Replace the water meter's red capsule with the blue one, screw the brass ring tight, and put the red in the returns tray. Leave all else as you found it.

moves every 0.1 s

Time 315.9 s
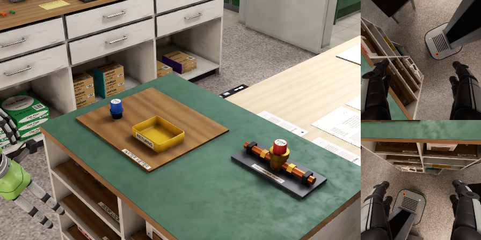C532 R415674453522589541576510436126t518426647i518574647m482574647r482426647e342663407 L370675510514596474401513493126t518574647i518426647m482426647r482574647e299643492

hold
B502498501
B509494504
B517488509
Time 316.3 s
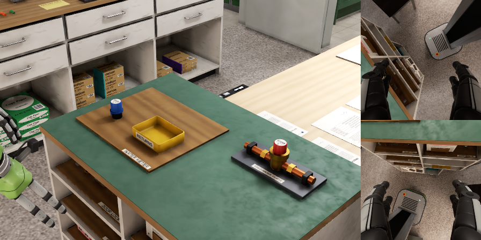C532 R417674453522589541577510436126t518426647i518574647m482574647r482426647e344663407 L371674510515595474401513492126t518574647i518426647m482426647r482574647e301643491

B526481514
B534475517
R506502499 B541471520
B546467523
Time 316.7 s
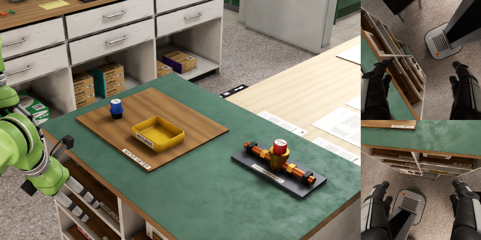C532 R437674457520589542580510441126t518426647i518574647m482574647r482426647e363663407 L388675511516596475402513487126t518574647i518426647m482426647r482574647e316643489

L501500500 B550465526
B553463528
B554462528
B554462527
